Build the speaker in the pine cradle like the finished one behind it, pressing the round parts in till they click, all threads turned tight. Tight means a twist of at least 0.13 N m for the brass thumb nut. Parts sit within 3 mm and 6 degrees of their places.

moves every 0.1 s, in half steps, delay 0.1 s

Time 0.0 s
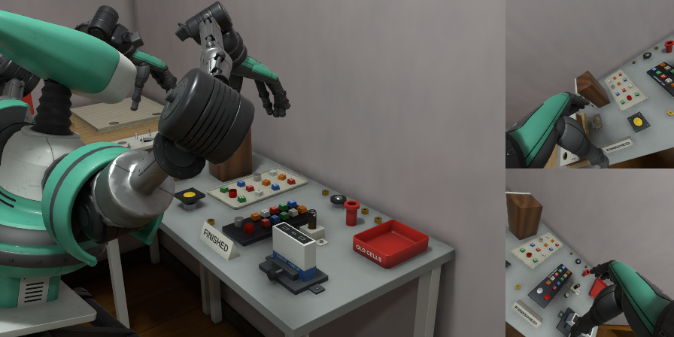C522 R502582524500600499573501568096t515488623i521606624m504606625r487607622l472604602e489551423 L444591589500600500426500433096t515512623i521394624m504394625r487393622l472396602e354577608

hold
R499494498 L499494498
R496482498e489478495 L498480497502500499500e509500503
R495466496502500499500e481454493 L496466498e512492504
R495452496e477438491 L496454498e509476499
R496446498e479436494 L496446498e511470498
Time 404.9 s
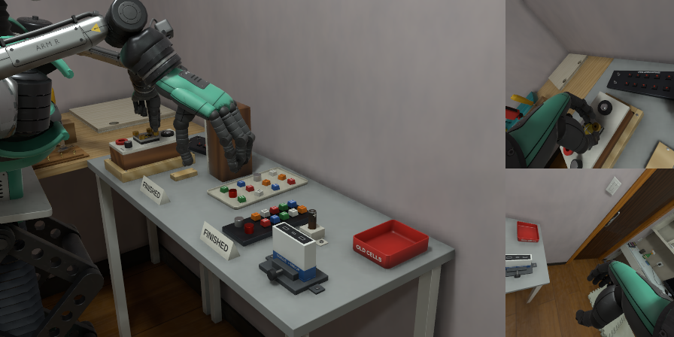C522 R488573443500600500598500480060t515509624i521584625m504584625r488585622l473587609e392543406 L432626647502600500527499404024t515473624i523434626m506434626r490460566l479461560e354560646

L500500500499394503500
L502498499499426503500e550500493
hold
L500498500498494501500
hold
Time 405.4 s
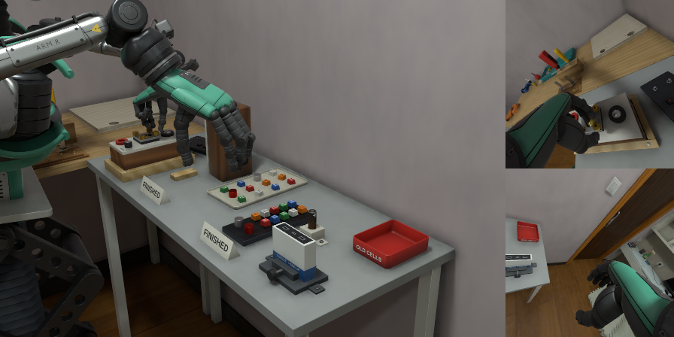C522 R488573443500600500598500480060t515509624i521584625m504584625r488585622l473587609e392543406 L432626646500600500579500439024t515473624i523434626m506434626r490460566l479461560e370561645

L500500500500500500500
L500504500
L501510502
L499516503
L501516502t500499500i500502500m500502500
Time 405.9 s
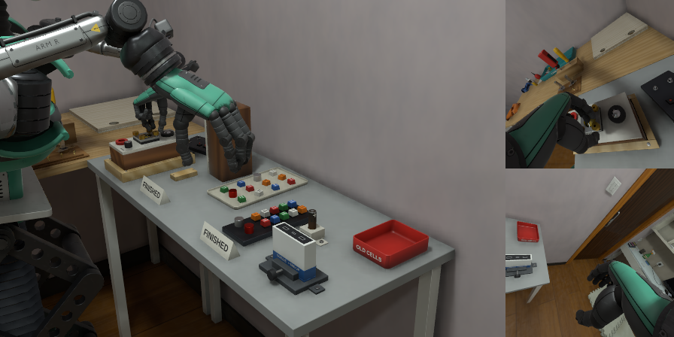C522 R488573443500600500598500480060t515509624i521584625m504584625r488585622l473587609e392543406 L432628647500600500579500439024t515473624i523434626m506434626r490460566l479461560e370562645

L500512500t500495500i500506500m500506500
L498504501
Lt500496500i500506500m500506500
Lt500496500i500506500m500506500
Lt500496500i500506500m500506500
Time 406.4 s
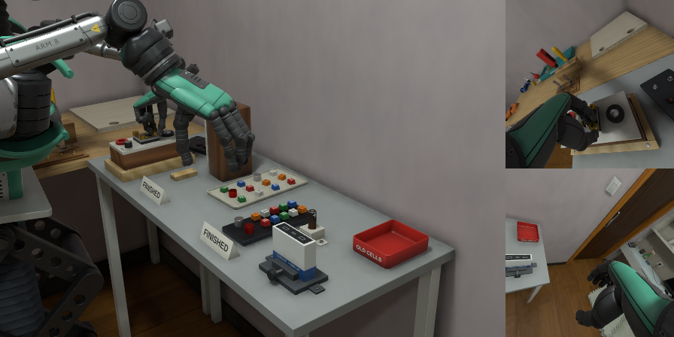C522 R487573443500600500598500480060t515509624i521584625m504584625r488585622l473587609e392543406 L432630647500600500579500439013t515469624i523441626m506440626r490460566l479461560e371563645

L499500498500504500500t501500500i500503499m500502499
L499500498500536500500t501495498i500503498m500503497l500500499
L499502498500578500500t501489496i499505497m499505496r500500497l500500498
L499500498499602498500t500485495i498507497m499507497l501500497e435486507
L497498499499608498500r500500497
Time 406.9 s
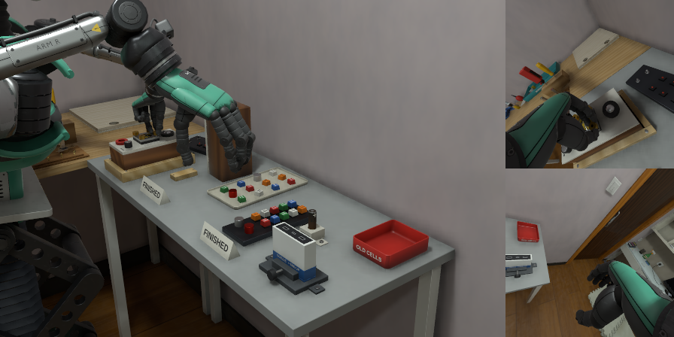C522 R488573443500600500598500480060t515509624i521584625m504584625r488585622l473587609e392543406 L432630647500600500551500414009t516467624i524443625m506442625r490460564l479461558e366562646

L497498499500608500500t500487496r500500497l501499497
L497500499500608500500t499488496r500500497
L497500499499610498500r500500497l500500498
L497498499499610498500r500500497l500500498
L497498499501604497500
